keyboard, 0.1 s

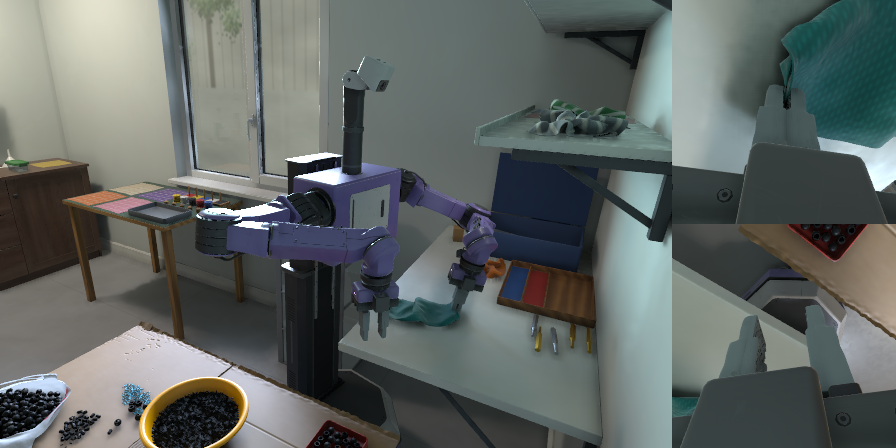R 96 540 801, 0 100 0, -96 0 -27, 33. L 368 619 1061, -19 98 4, -97 -19 16, 3. Base. Camera 651, 1 33 94, 100 -2 0

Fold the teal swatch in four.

L> r17 w2 i1 q2 l1 z2
